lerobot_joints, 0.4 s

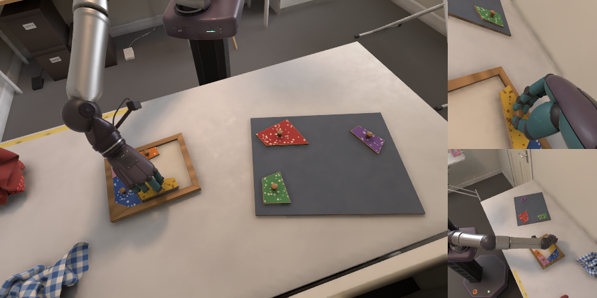R joints 21 70 36 50 4 48 -74, 743 41 47, 3 3 -100, 51 86 4, 8, tips 15 33 124, 24 54 125, 7 57 125, -10 43 56, -22 42 51. Torso joints 648. Camera 982 320 614, -53 -17 -83, -17 98 -9
{"j1.pos": 21.0, "j2.pos": 70.4, "j3.pos": 36.1, "j4.pos": 50.3, "j5.pos": 4.3, "j6.pos": 48.3, "j7.pos": -74.2, "grip.pos": 8, "thumb_x.pos": 15.5, "thumb_y.pos": 32.9, "thumb_z.pos": 123.9, "index_x.pos": 24.1, "index_y.pos": 54.2, "index_z.pos": 125.1, "middle_x.pos": 6.7, "middle_y.pos": 56.7, "middle_z.pos": 124.9, "ring_x.pos": -10.0, "ring_y.pos": 43.2, "ring_z.pos": 55.7, "little_x.pos": -21.9, "little_y.pos": 41.7, "little_z.pos": 50.6, "t1.pos": 647.8}

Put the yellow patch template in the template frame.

{"j1.pos": 20.1, "j2.pos": 69.8, "j3.pos": 35.1, "j4.pos": 51.3, "j5.pos": 3.2, "j6.pos": 46.8, "j7.pos": -74.3, "grip.pos": 0, "thumb_x.pos": 16.2, "thumb_y.pos": 42.8, "thumb_z.pos": 121.1, "index_x.pos": 23.1, "index_y.pos": 50.5, "index_z.pos": 123.6, "middle_x.pos": 6.3, "middle_y.pos": 51.0, "middle_z.pos": 122.2, "ring_x.pos": -10.1, "ring_y.pos": 43.5, "ring_z.pos": 55.6, "little_x.pos": -21.6, "little_y.pos": 41.7, "little_z.pos": 50.5, "t1.pos": 647.8}
